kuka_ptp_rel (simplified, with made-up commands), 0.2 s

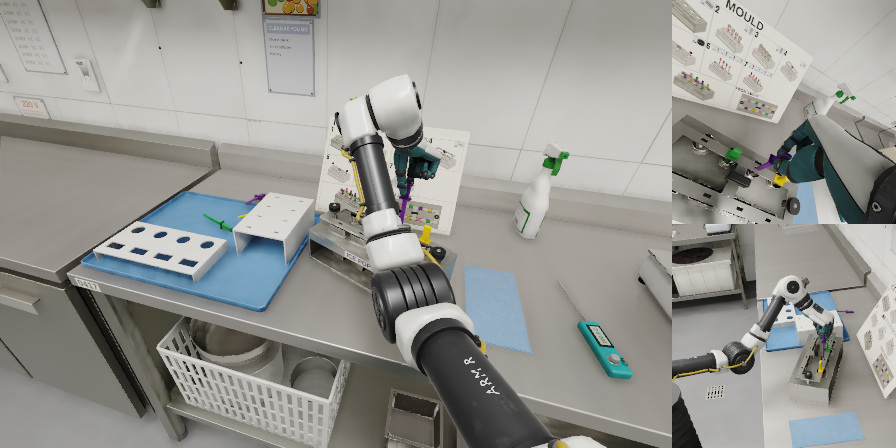R joints 69 19 65 -23 -108 42, 581 -481 1129, 0 0 -100, 34 -94 0, 0, tips 15 38 125, 17 57 126, 6 44 64, -10 42 57, -22 41 52. Torso joints 326. Base. Head -28 31. Camera 98 -47 1446, 73 -40 -55, -47 -88 2

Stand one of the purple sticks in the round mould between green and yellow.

PTP_REL {A1 -0.67, A2 -0.40, A3 -0.22, A4 -0.90, A5 0.79, A6 0.95}
GRIP(0.5)
